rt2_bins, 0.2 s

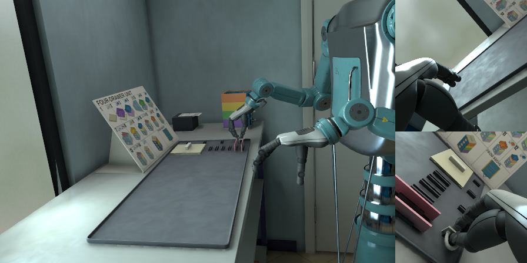R 435 -319 833, 0 0 -100, 98 -18 0, 0, tips 15 41 124, 21 54 125, 5 54 125. L 388 243 883, 42 0 -91, -91 0 -42, 96, tips 15 12 123, 21 -106 124, 4 -106 125. Base. Camera 532 989 1184, 6 -97 -23, -99 -3 -9

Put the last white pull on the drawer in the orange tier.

0 128 128 137 128 128 128 255 128 128 128 128 128 128 128 128 128 128 128 128 128 128 128 0 128 128 128 128 128 128 128 128 128 128 128 128
